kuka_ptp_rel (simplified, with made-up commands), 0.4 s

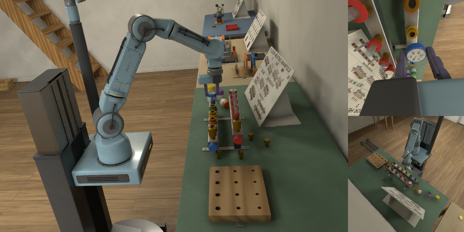R joints -27 25 -4 98 -17 67 86, 511 205 1012, -1 -1 -100, -99 -14 1, 38. Torso joints 488. Base. Camera 536 -1172 1591, -15 89 -44, 99 11 -11

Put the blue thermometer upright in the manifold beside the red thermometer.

PTP_REL {A1 -9.45, A2 6.96, A3 0.38, A4 -9.66, A5 -0.37, A6 2.89, A7 11.80}
GRIP(1.1)
